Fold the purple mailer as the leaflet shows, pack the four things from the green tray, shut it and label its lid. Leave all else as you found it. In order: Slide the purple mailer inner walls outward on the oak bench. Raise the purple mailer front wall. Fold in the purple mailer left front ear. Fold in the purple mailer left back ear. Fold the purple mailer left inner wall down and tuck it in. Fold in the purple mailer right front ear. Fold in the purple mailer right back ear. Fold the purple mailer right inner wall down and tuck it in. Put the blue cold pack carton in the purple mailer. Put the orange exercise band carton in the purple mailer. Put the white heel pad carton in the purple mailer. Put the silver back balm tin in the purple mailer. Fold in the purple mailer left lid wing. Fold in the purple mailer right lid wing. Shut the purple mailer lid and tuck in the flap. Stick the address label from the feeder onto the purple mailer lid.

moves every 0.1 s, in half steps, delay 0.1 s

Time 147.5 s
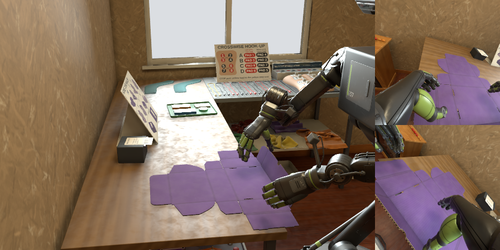C521 R567648561510599503412510453096t515488623i521606624m504606625r487607622l472604602e610634632 L566645495487561579592478532052t515487624i521420625m504420625r488419622l473417609e663591431

R475518495492464513500 L404488496537464458500e422528525
R482536497494476508500 L405486493537462458500
R492558501497488505500 L406488495537462458500
R501566502 L404488496537462458500
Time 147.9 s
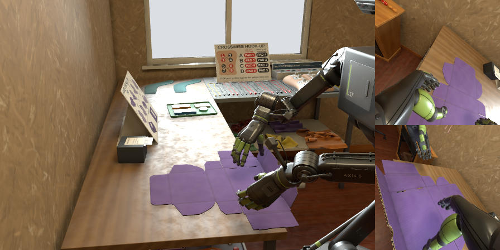C521 R561654559501600501425501434096t515488623i521606624m504606625r487607622l472604602e611633638 L545642494481541589569442542052t515487624i521420625m504420625r488419622l472417609e646597436

R503560503 L406488495537464458500
R503546501 L406486495537464458500
R501538502 L405488498537462458500
R503530503499500504500 L420496499531468465500
